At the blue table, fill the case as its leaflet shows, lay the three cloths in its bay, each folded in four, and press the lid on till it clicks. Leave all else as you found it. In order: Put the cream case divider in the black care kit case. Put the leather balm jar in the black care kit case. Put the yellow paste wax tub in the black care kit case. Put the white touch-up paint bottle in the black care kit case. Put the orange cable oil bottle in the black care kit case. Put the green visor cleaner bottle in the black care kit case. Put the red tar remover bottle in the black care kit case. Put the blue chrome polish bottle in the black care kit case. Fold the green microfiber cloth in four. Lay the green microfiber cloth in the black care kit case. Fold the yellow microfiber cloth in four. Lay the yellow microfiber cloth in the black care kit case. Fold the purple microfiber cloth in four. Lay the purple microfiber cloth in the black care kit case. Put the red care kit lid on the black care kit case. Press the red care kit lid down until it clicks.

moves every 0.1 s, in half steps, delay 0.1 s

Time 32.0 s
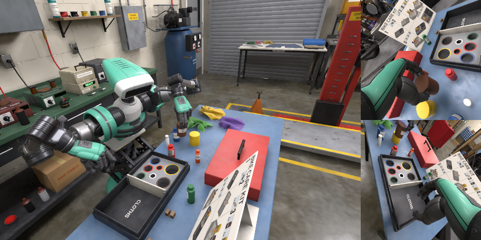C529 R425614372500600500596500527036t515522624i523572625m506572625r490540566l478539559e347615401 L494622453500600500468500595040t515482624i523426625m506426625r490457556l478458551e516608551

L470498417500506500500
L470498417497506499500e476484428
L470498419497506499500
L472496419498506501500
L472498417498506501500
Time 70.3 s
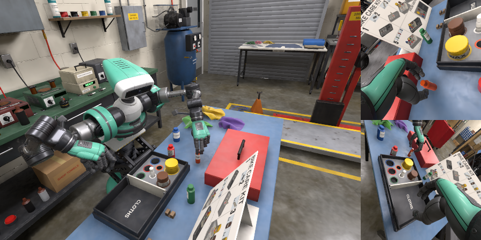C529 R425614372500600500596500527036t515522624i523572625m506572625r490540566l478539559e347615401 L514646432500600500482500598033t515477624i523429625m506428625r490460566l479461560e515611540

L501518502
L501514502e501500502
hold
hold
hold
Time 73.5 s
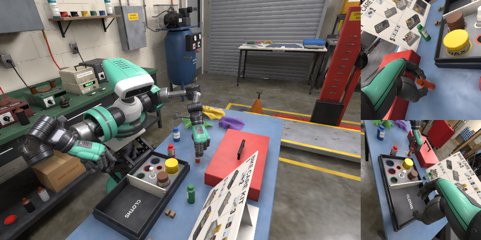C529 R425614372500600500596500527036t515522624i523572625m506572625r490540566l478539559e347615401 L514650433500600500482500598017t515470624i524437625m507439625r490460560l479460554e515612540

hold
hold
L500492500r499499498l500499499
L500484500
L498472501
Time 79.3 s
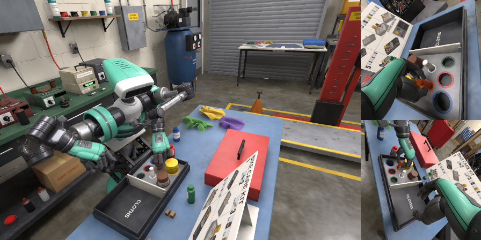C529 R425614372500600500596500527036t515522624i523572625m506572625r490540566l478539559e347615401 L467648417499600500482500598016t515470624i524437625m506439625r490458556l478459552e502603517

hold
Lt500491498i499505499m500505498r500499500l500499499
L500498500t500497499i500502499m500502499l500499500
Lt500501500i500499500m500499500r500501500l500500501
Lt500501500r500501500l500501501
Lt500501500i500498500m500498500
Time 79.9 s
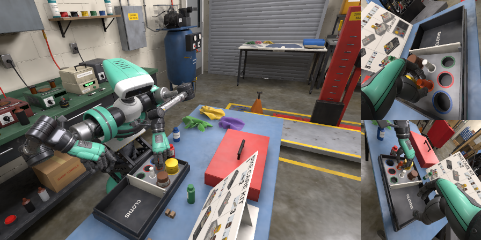C529 R425614372500600500596500527036t515522624i523572625m506572625r490540566l478539559e347615401 L467649417499600500482500598019t515472624i524436625m506438625r490458556l478458552e502603517

Lt500502500i500497500m500497500
Lt500506500i500494500m500492500r500500501l501500501
Lm500492500r500501502l501502503
Lt500503500r500501506l501501502
L501498502r500501504l501502503
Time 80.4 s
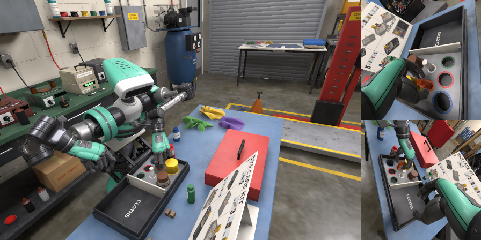C529 R425614372500600500596500527036t515522624i523572625m506572625r490540566l478539559e347615401 L467649417499600500482500598031t515477624i524430625m506430625r490459558l478460554e502603517

R503498501t500498500i500501500m500502500 L501496502r500500503l501502503
R511500500 L500488500r500500502
R522502501500502500500 L500476500r500500502l500500502
R537502501500506500500 L498460501r500500502
R553502504498508501500e518478496 L499448503r500500502l500499501
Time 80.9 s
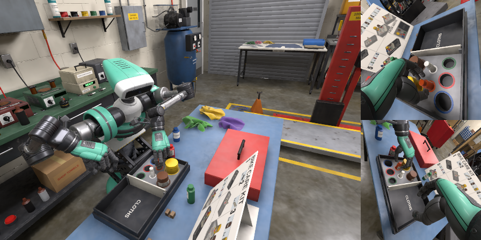C529 R428615372500600500597500525039t515520624i523573625m506574626r490540566l478539559e348614401 L468645417499600500482500598032t515477624i524430625m506429625r490460563l479462557e502602517

R570504504500508500500e531474491 L501440504r500500502l501500501
R582506504500508500500e536464493 L503440508r500500502l501500502
R589506506500510500500 L509450518499498498500
R591504505499512498500 L514464533499496498500l500499501
R594504506499512498500 L522480547500494500500e518484544
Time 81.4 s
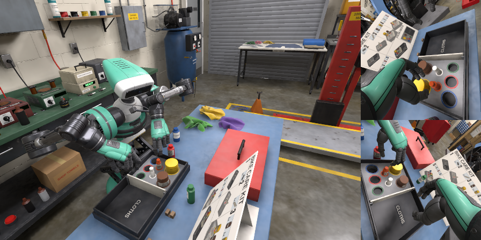C529 R449616373499600500598501517039t515520624i523573625m506574626r490540566l478539559e357604400 L469631419500600499481501598032t515477624i524430625m506429625r490460566l479462559e501597519

R596506505499512498500 L525494557502494499500
R595506504499512498500 L527498562502494499500
R593506504499512498500 L528500564500494500500
R593506504499512498500 L529500562500494500500
R593508504499512498500 L528502560502496499500
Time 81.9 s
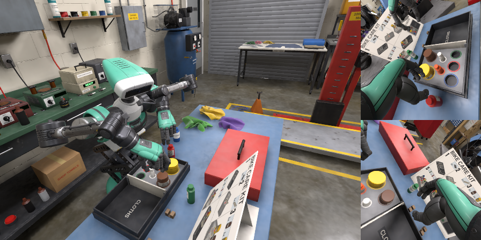C529 R474618374499600501600501507039t515520624i523573625m506574626r490540566l478539559e373593400 L476629435500600499475501597032t515477624i524430625m506429625r490460566l479461560e507595533

R591516503499514498500 L520514544e514506544
R587526504497514499500 L512528527503498501500
R580536503497514499500 L504530511
R571538502499512498500 L501524504500498500500
R548544502499508498500 L498514501
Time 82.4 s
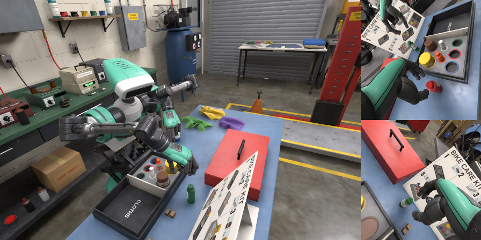C529 R497626376499600500600501495039t515520624i523573625m506574626r490540566l478539559e393590402 L480635444500600500473500596032t515477624i524430625m506429625r490460566l479461560e511598543

R523544500499506498500
R506536500
R500526500 L498500501
R500514500
hold
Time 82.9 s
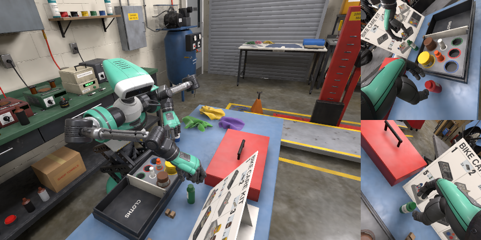C529 R502635376500600500600500492039t515520624i523573625m506574626r490540566l478539559e398592402 L480636444500600500473500596032t515477624i524430625m506429625r490460566l479461560e512598543

hold
hold
R498504501t500502500m500499499
R500510500t501509499i500497500m500495499r500500499l501500499
R501520497t500502500i501500500m500499500r500500501l501500500
R501526497t501509498i500496499m500496499r500500499l500500499
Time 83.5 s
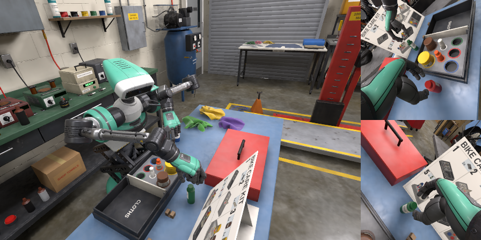C529 R502637376500600500600500492036t515522624i523573625m506573625r490540566l479539559e398593402 L480636444500600500473500596032t515477624i524430625m506429625r490460566l479461560e512598543

R502528499t500497500i500500501m500501500r500500501l500500501
R502526499t500497501i500500501
R500522500i500501501
R500514500m500501501
R500506500
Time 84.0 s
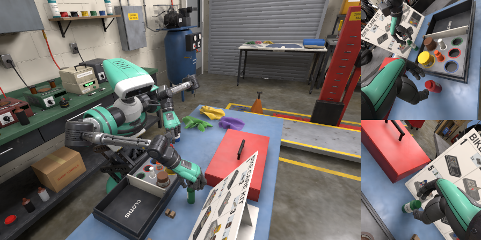C529 R503644375500600500600500492035t515522624i524572626m506572625r490540566l479539560e398595400 L480636444500600500473500596032t515477624i524430625m506429625r490460566l479461560e512598543

hold
hold
Rt500504500i500496500m500497500
Rt500506500i500494500m500495500
Rt500506500i500494500m500495500
Rt500506500i500494500m500495500
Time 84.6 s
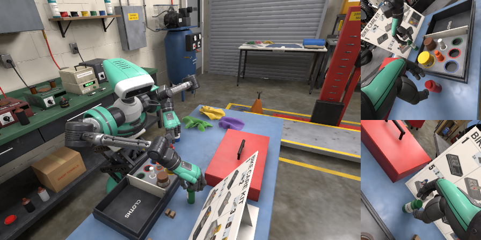C529 R503645375500600500600500492030t515525625i524569626m506570626r490540566l479539560e398595400 L480636444500600500473500596032t515477624i524430625m506429625r490460566l479461560e512598543

Rt500505500i500494500m500495500
Rt500505500i500494500m500495500
Rt500501500i500498500m500494500
Ri500499499m500494499
Rm500494500
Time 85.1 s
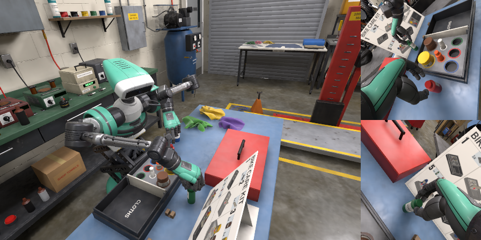C529 R503645375500600500600500492018t515530625i524562626m506562626r490540566l479539560e398595400 L480636444500600500473500596032t515477624i524430625m506429625r490460566l479461560e512598543

Rt500506498i500496499m500499499
Rt501514496i499493498m500497498r500500498l500500498
Rt501518495i499491498m500495497r500500497l501500497
Rt501516496
Rr500500497l501501497
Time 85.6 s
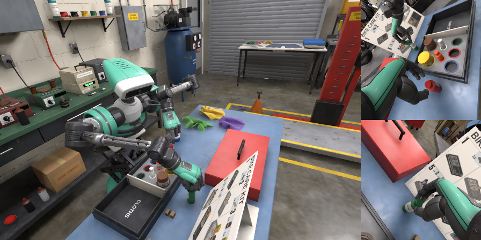C529 R503645375500600500600500492015t515531624i524561626m506560625r490540565l479539558e398595400 L480636444500600500473500596032t515477624i524430625m506429625r490460566l479461560e512598543

Rt501514496i498491497r500500497
Rl500500498
Rr500500497l500500498
hold
Rt502515495m499493497r500500497l500501498
hold
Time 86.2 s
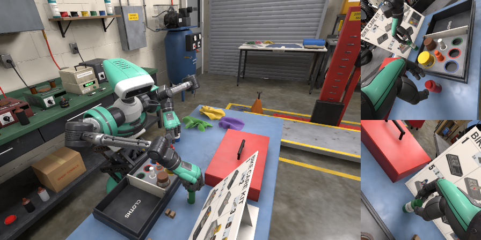C529 R503645375500600500600500492015t515531625i525561626m507560625r491540560l479540554e398595400 L480636444500600500473500596032t515477624i524430625m506429625r490460566l479461560e512598543

Rt502516495i498491497r500501498l500501498
Ri498490497
Rt502517495r499501499
Rr499501499l500501499
R500492500
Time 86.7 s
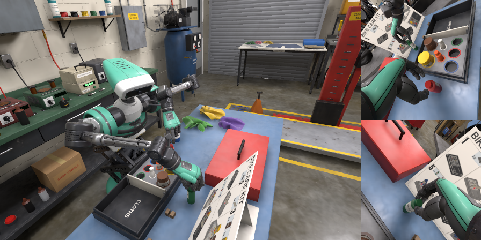C529 R503645375500600500600500492014t515531625i524561626m506560625r490541557l479541552e398595400 L480636444500600500473500596032t515477624i524430625m506429625r490460566l479461560e512598543

R498484501t502518494i498489496m500493497r500501499
R499472503r500502499
R501462502
R501448502t502520494i497489496m500492497
R498440501
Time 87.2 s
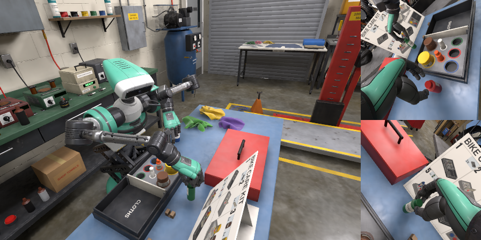C529 R503638375500600500600500492014t515531624i525561626m506560625r490543556l478542551e398594401 L480636444500600500473500596032t515477624i524430625m506429625r490460566l479461560e512598543

R494434502
R491430505i498488496
R479438512500498500500
R463454520
R444474527500498500500
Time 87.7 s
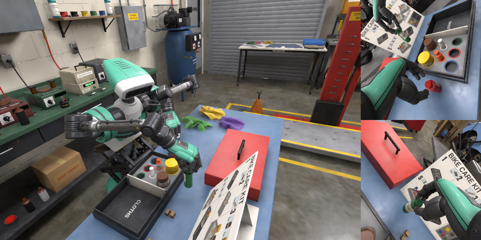C529 R500622377500600500600500493014t515531625i524561626m506560625r490543556l478542551e398589404 L480636444500600500473500596032t515477624i524430625m506429625r490460566l479461560e512598543

R431488534502498499500
R425494538502496499500
R423498541
R423500541500496500500
R423500541502496499500
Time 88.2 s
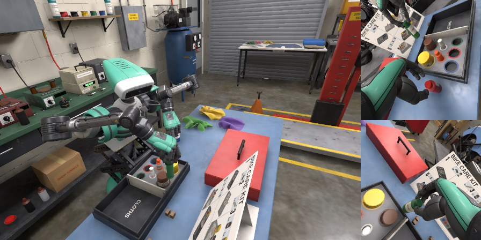C529 R481619387501600501600499495014t515531625i524561626m506560625r490543556l478542551e378589402 L480636444500600500473500596032t515477624i524430625m506429625r490460566l479461560e512598543

R423500539502496499500
R423500539
R421500540501496502500
R423500539503496501500
R428502537503496501500
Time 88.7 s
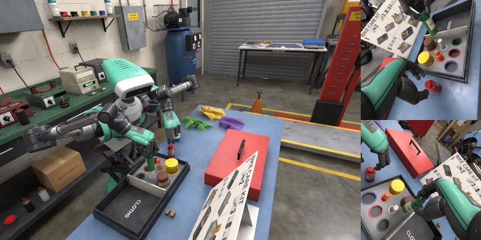C529 R460619398502600501600498498014t515531625i524561626m506560625r490543556l478542551e358599401 L480636444500600500473500596032t515477624i524430625m506429625r490460566l479461560e512598543

R437506532
R453518524501498502500
R468528516
R482538509
R492540503
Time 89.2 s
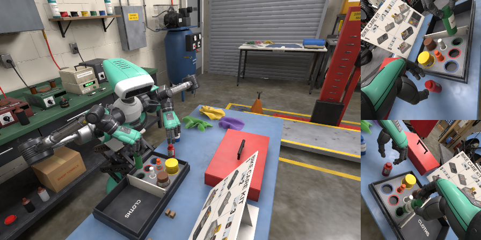C529 R447624404502600502600498500014t515531625i524561626m506560625r490543556l478542551e348614401 L480636444500600500473500596032t515477624i524430625m506429625r490460566l479461560e512598543

R498540501
R500536500
R500530500
R500524500
R498518501
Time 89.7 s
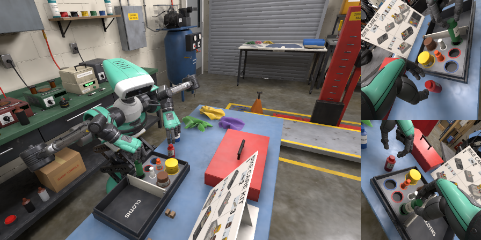C529 R447634405502600502600498500014t515531625i524561626m506560625r490543556l478542551e346621401 L480636444500600500473500596032t515477624i524430625m506429625r490460566l479461560e512598543

R498512501
hold
hold
hold
R503500501
R505502502
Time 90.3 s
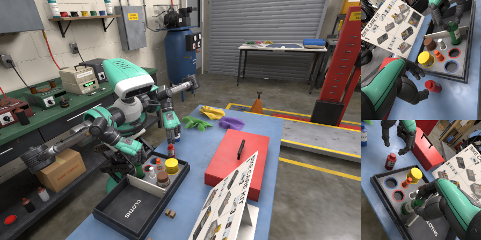C529 R447636405502600502600498500014t515531625i524561626m506560625r490543556l478542551e345624402 L480636444500600500473500596032t515477624i524430625m506429625r490460566l479461560e512598543

R503504501
R500504500
R500504500
R500504500
R498506501
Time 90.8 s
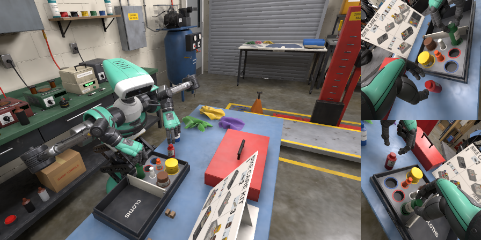C529 R447637405502600502600498500014t515531625i524561626m506560625r490543556l478542551e345624402 L480636444500600500473500596032t515477624i524430625m506429625r490460566l479461560e512598543

R498506501
R501506502
R501504502
hold
hold
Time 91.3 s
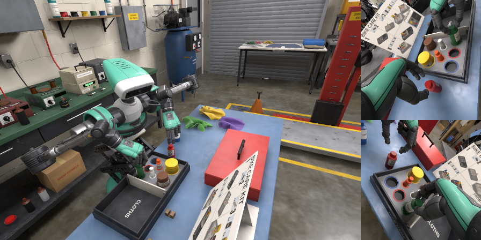C529 R447639405502600502600498500014t515531625i524561626m506560625r490543556l478542551e345625402 L480636444500600500473500596032t515477624i524430625m506429625r490460566l479461560e512598543

R500500500t502519494i498487496m500493497
hold
hold
hold
R498504501
R498508501
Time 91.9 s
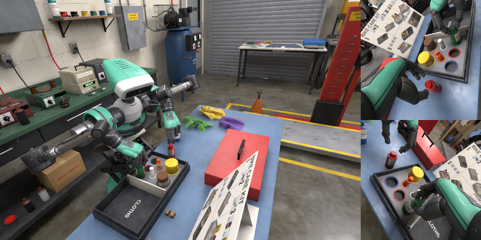C529 R447639405502600502600498500014t515531625i525561626m507560625r490543556l478542551e345625402 L480636444500600500473500596032t515477624i524430625m506429625r490460566l479461560e512598543

R500512500
R500514500
R500514500
R500512500
R500508500
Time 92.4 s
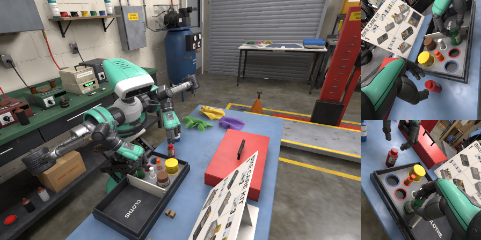C529 R447643405502600502600498500014t515531625i525561626m507560625r490543556l478542551e345627402 L480636444500600500473500596032t515477624i524430625m506429625r490460566l479461560e512598543

hold
R500506500
Rt503519494i497487495
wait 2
R500502500t502510498i498494498m500497499
R500498500t500501500i500500501m500500501
R500498500t500499500i500501500m500501500
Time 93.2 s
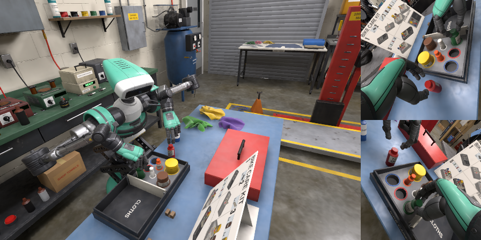C529 R447643405502600502600498500014t515531625i524560626m507559625r490543556l478542551e345628402 L480636444500600500473500596032t515477624i524430625m506429625r490460566l479461560e512598543

Rt500499500i500501500m500502500
Rt500499499i500502499m500502499
Rt500498500i500503500m500503500
Rt500493499i500510499m500509500r500498503l500499503
Rt500492500m500509500r500497504
Rt500495500i499506500r500498506l501498506
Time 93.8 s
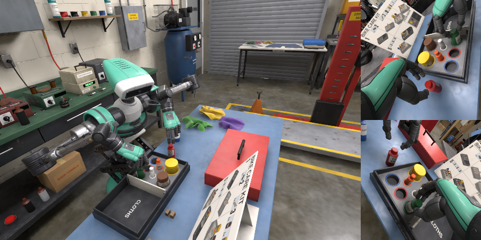C529 R447643405502600502600498500024t515527625i525565626m507564625r490543556l478542551e345628402 L480636444500600500473500596032t515477624i524430625m506429625r490460566l479461560e512598543

Rt500499500r500499503l500499504
R500496500r500500502l500500503
R500488500r500500502l500500502
R499478503
R499466503r500500502
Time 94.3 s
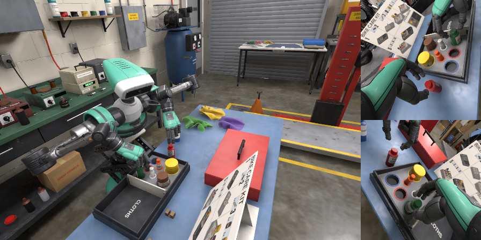C529 R447642405502600502600498500034t515522625i524572626m507571625r490540562l478540557e345627402 L480636444500600500473500596032t515477624i524430625m506429625r490460566l479461560e512598543

R498454501r500500502l501500501
R493442494r500500502
R487438483r500500502
R474448469500496500500l500499501
R462460454500494500500
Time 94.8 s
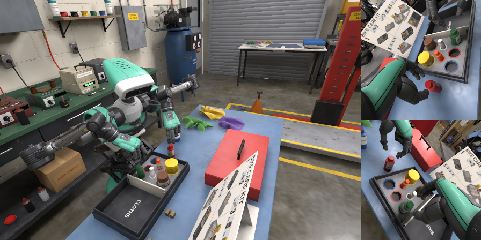C529 R446629403502600502600498500034t515522625i524572626m507571625r490540565l479540559e346620401 L480636444500600500473500596032t515477624i524430625m506429625r490460566l479461560e512598543

R454468444498494501500
R450474439499494503500
R448478438499494503500
R451478441499494503500
R458480449497494503500
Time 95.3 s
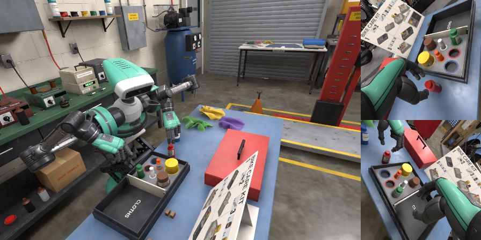C529 R434621388502600501600498506034t515522625i524572626m507571625r490540566l479539560e345623402 L480636444500600500473500596032t515477624i524430625m506429625r490460566l479461560e512598543

R466484459
R476488470498496501500
R484492480
hold
R497498499
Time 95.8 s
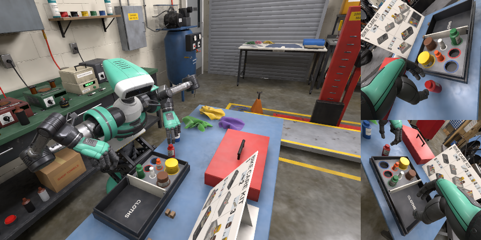C529 R426617378501600500600499510034t515522625i524572626m507571625r490540566l479539560e345622402 L480636444500600500473500596032t515477624i524430625m506429625r490460566l479461560e512598543

hold
hold
L500504500t500501500i500498500m500499500
R500500500 L499510498
L499518498
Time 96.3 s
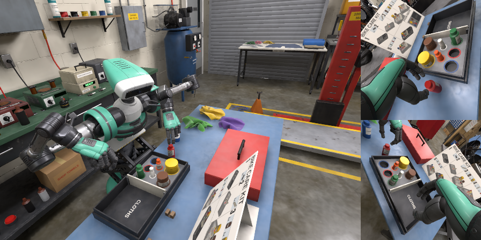C529 R425617378500600500600500510034t515522625i524572626m507571625r490540566l479539560e345622402 L480637444500600500473500596033t515477624i524429625m506429625r490460566l479461560e512599543

L500524500
L500526500
L500524500
L500520500
L500514500
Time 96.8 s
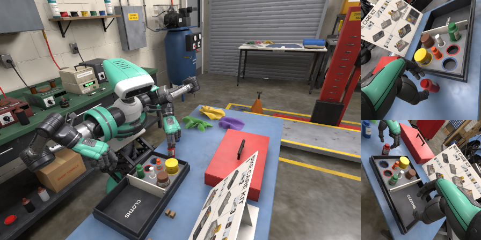C529 R425617378500600500600500510034t515522625i524572626m507571625r490540566l479539560e345622402 L480643443500600500473500596034t515478624i524428625m506428625r490460566l479461560e513601543

L500506500
hold
hold
Lt500496500i500504500m500505500
hold
Li500504500
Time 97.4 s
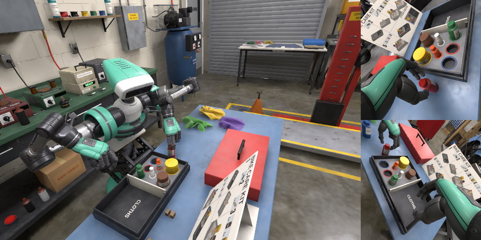C529 R425617378500600500600500510034t515522625i524572626m507571625r490540566l479539560e345622402 L480644443500600500473500596031t515476624i524430625m506430625r490460566l479461560e513602543

Lt500497500i500504500m500505500
Li500504500m500505500
Lt500497500i500504500m500505500
Lt500497500i500504500m500505500
Li500504500m500505500
